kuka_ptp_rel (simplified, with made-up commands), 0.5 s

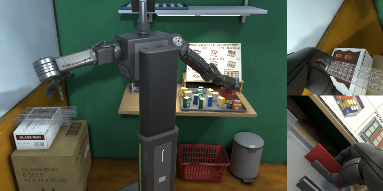R joints -25 44 58 33 116 -42 -95, 149 -782 31, 27 -26 -93, 81 -46 37, 3, tips 14 33 104, 17 61 105, 5 36 63, -9 34 55, -18 32 50. L joints 94 109 -122 134 32 -54 72, 341 429 182, 0 0 -100, -90 -43 0, 81, tips 13 10 103, 18 -89 104, 3 -90 105, -11 -90 102, -24 -88 86. Torso joints 841. Base. Camera -1145 663 802, 80 -45 -40, -49 -87 0

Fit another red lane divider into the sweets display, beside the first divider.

R: PTP_REL {A1 0.25, A2 0.15, A3 -0.01, A4 -0.43, A5 0.01, A6 -0.11, A7 -0.25}
R: GRIP(0.0)
R: SET_thumb({thumb_x 3.1, thumb_y 19.2, thumb_z -9.4})
